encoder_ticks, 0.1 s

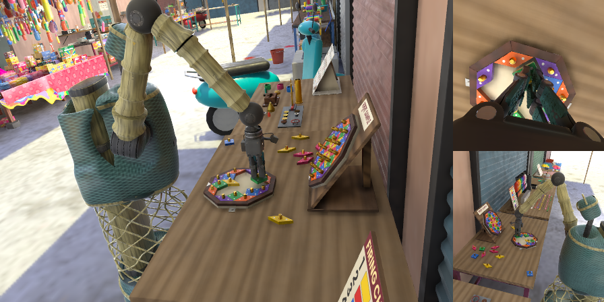R joints 159 10 -11 123 -10 -36 6, 585 -359 71, -1 0 -100, -20 -98 1, 6. Torso joints 460. Base. Camera 621 -1534 707, -11 91 -41, 99 5 -15
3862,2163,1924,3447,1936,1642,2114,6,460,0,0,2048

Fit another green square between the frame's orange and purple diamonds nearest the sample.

3853,2163,1926,3449,1933,1653,2112,0,460,0,0,2048
